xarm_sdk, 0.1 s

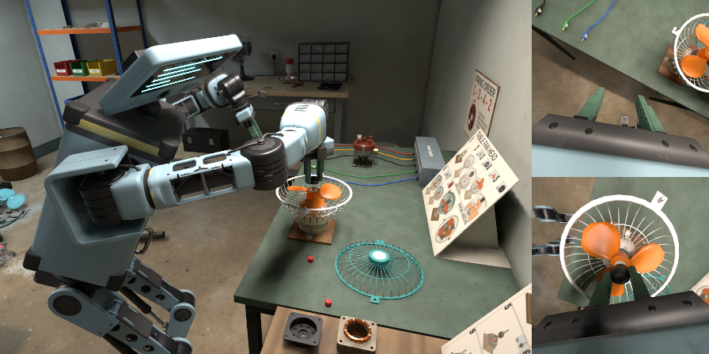R 572 15 991, 1 -1 -100, 95 31 1, 31. L 432 286 1042, 42 -6 -91, -15 -99 0, 55. Base. Camera 328 -951 1467, 9 90 -43, 99 -12 -4
right.set_servo_cartesian([572.4, 14.6, 991.1, 179.3, 0.6, 107.8])
right.set_gripper_position(237)
left.set_servo_cartesian([431.6, 285.7, 1042.3, -179.9, -25.0, -8.7])
left.set_gripper_position(425)
base.move(0.0, 0.0, 0.0)

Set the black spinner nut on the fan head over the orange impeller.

right.set_servo_cartesian([572.6, 14.0, 988.5, 179.4, 0.5, 107.8])
right.set_gripper_position(2)
left.set_servo_cartesian([431.6, 285.7, 1042.2, -179.9, -25.0, -8.7])
